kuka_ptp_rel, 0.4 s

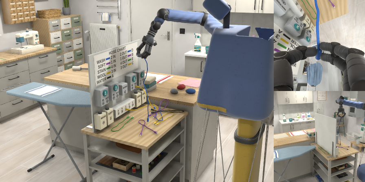R joints 108 54 -90 120 -65 11 12, 724 -141 571, 26 47 -85, -88 48 0, 5, tips 0 -16 158, 15 9 160, -15 13 161. Torso joints 893. Base. Camera -516 1993 1134, 49 -81 -32, -86 -51 -2

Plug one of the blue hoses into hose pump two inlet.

PTP_REL {A1 1.01, A2 -0.18, A3 0.92, A4 -0.59, A5 -1.33, A6 0.92, A7 1.15}
GRIP(0.0)
